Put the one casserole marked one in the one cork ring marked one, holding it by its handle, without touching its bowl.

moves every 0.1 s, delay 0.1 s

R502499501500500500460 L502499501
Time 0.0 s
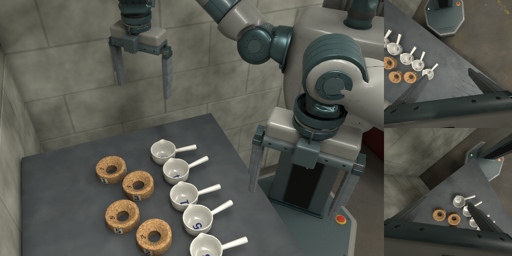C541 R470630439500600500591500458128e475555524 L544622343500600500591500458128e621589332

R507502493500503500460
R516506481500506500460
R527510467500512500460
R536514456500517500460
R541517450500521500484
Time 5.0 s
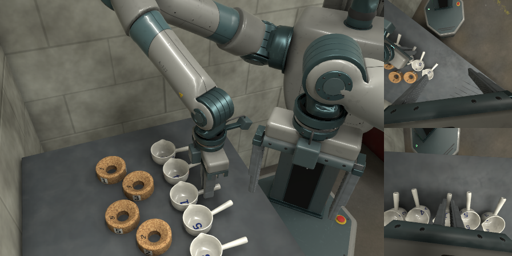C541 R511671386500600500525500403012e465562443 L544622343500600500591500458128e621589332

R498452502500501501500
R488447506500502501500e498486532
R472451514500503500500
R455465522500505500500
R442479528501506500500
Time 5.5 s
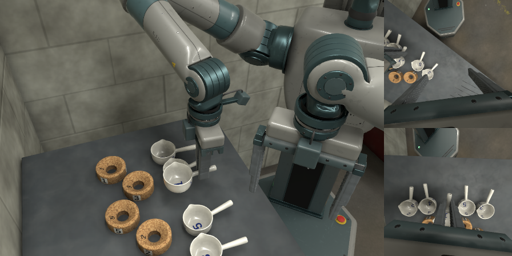C541 R506654388500600500523500403012e465556454 L545622343500600500591500458128e621589332

R435490530501507501500e477525556
R433496531501507501500e477531555
R434500530500507501500
R436502530500507501500
R441505528501506501500
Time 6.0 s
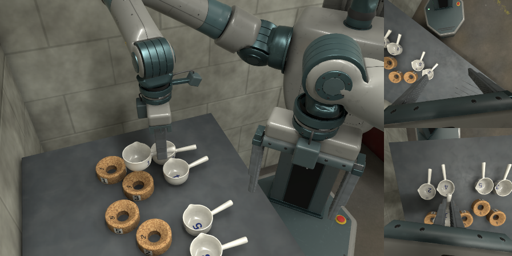C541 R477651401501600500513499401012e454569482 L544622343500600500591500458128e621589332

R448510525501505501500
R459516519501504502500
R472521514
R484520508e494517505
R493513504e496511501
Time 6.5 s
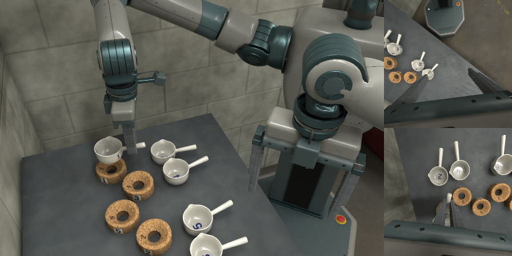C541 R461657408500600500508500400012e451578492 L544622343500600500591500458128e621589332

hold
hold
hold
hold
R501505500
R502512500499500499500
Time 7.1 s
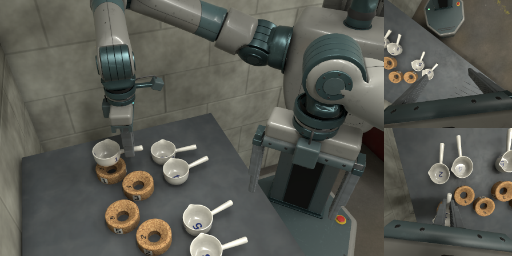C541 R461659409499600500508501400012e451580492 L544622343500600500591500458128e621589332

R502517501
R502517501
R502514501
R502510501
hold
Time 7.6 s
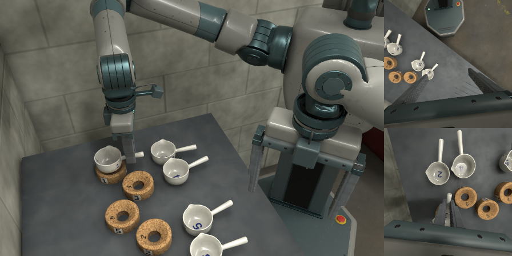C541 R461665409501600500508500400012e450582492 L544622343500600500591500458128e621589332

hold
R501500500
hold
hold
hold
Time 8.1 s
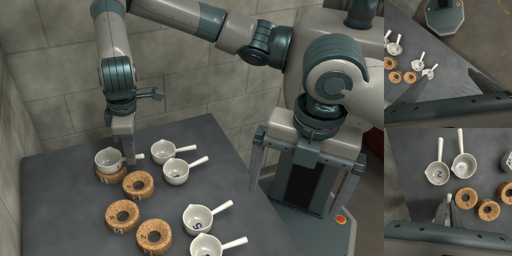C541 R461666408500600500508500400012e450583492 L545622343500600500591500458128e621589332

R501499501500500500539
hold
hold
hold
R502492500
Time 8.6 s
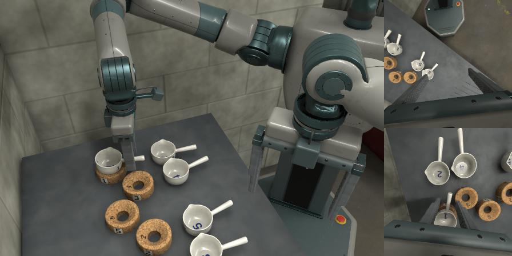C541 R461666409501600500508500400051e450583492 L544622343500600500591500458128e621589332

R502480500
R501465500
R501451501
R501444501e507482502
R501443501e507481501
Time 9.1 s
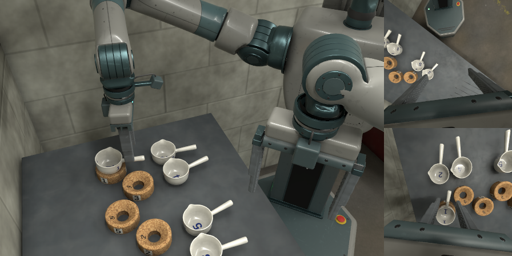C541 R461656408500600500508500400051e451580493 L544622343500600500591500458128e621589332

R501447501e507482499
R501455501
R502466501
R502480501
hold
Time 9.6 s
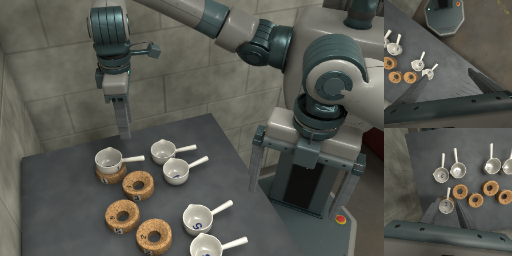C541 R461638409501600500508499400051e454573494 L545622343500600500591500458128e621589332

hold
hold
hold
hold
hold
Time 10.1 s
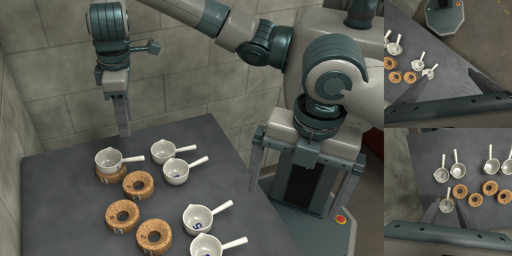C541 R461636409501600500508500400051e454572494 L544622343500600500591500458128e621589332

hold
hold
hold
hold
hold
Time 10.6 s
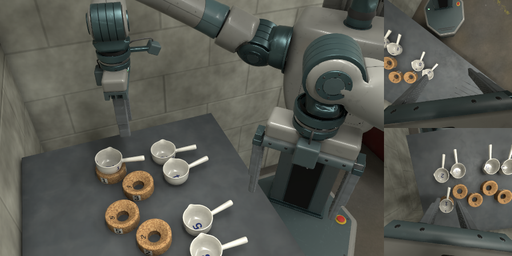C541 R461636409501600500508500400051e454572494 L544622343500600500591500458128e621589332

done
